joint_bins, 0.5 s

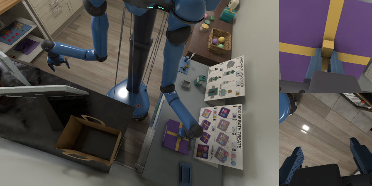R joints 60 -2 118 0 -113 -103, 250 -511 129, 3 -5 -100, 68 -73 6, 94. L joints 42 14 91 0 -105 139, 407 510 88, 0 0 -100, -2 100 0, 17. Torso joints 703. Base. Camera 651 167 1003, -44 -4 -90, -33 94 12

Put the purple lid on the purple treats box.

128 128 128 128 128 128 255 128 128 128 128 128 128 121 128 128 128 128
